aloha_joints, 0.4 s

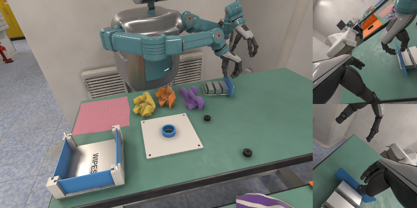R joints 105 -7 -93 79 -111 57 -140, 501 192 91, 0 0 -100, 60 80 0, 17, tips 15 31 125, 21 63 125, 4 63 125. L joints 39 65 1 135 65 -99 40, 452 342 159, 0 0 -100, -100 0 0, 96, tips 15 12 123, 21 -106 124, 4 -106 125. Torso joints 196. Base. Camera 975 -535 503, -70 42 -57, 56 83 -8
[0.679, 1.139, 0.013, 2.348, 1.128, -1.727, 0.696, 1.00, 0.015, 0.012, 0.123, 0.021, -0.106, 0.124, 0.004, -0.106, 0.125, 1.828, -0.121, -1.623, 1.372, -1.936, 0.993, -2.443, 0.18, 0.015, 0.031, 0.125, 0.021, 0.063, 0.125, 0.004, 0.063, 0.125, 0.196, 0.000, 0.000, 0.000]

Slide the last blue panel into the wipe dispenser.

[0.679, 1.139, 0.014, 2.348, 1.128, -1.727, 0.696, 1.00, 0.015, 0.012, 0.123, 0.021, -0.106, 0.124, 0.004, -0.106, 0.125, 1.813, -0.122, -1.636, 1.371, -1.952, 0.980, -2.437, 0.18, 0.015, 0.031, 0.125, 0.021, 0.063, 0.125, 0.003, 0.063, 0.125, 0.196, 0.000, 0.000, 0.000]
